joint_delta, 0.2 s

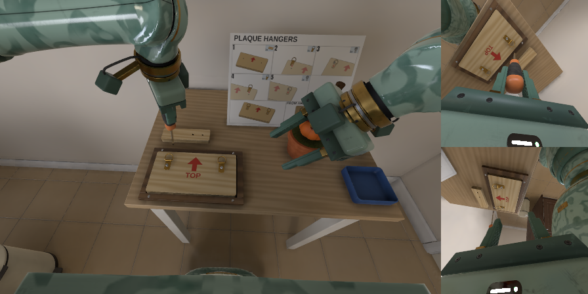R joints 72 58 -55 137 -108 87 120, 346 -113 235, 5 59 -80, -93 -27 -25, 56. L joints 107 31 -90 113 131 -123 62, 446 128 229, 17 15 -97, 86 46 22, 29. Torso joints 339. Base. Head 1 54. Camera 139 2 516, 59 1 -80, 2 -100 0

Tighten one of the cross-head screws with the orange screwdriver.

R502499501500501502500500 L534532468492539543622472 T499 B500500500
